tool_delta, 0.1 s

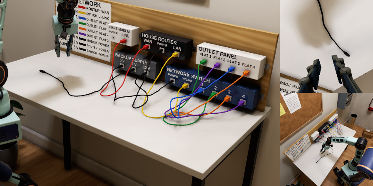R -314 559 1668, -15 90 40, -93 1 -37, 32. Base. Camera 1492, 2 41 91, 100 -4 0

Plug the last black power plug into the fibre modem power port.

R471523519491500484500 B500500500
